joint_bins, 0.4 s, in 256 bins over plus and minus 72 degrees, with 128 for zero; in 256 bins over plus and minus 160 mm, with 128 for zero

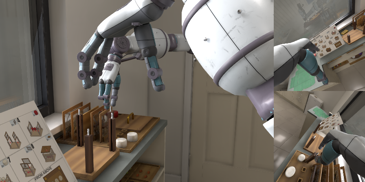R joints 124 42 -93 95 118 -59 -40, 737 -50 185, 0 3 -100, 7 100 3, 19, tips 22 31 153, 23 86 155, 9 54 93. L joints 11 79 65 120 90 -103 20, 459 547 410, 0 1 -100, -100 2 0, 119, tips 21 14 152, 30 -130 154, 6 -130 154. Torso joints 427. Base. Camera 230 1171 543, 30 -93 -23, -95 -31 0

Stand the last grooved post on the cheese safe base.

128 128 128 128 128 128 128 41 128 128 128 128 128 128 128 128 128 128 128 128 128 128 128 128 255 128 128 128 128 128 128 128 128 128 128 128 128 128
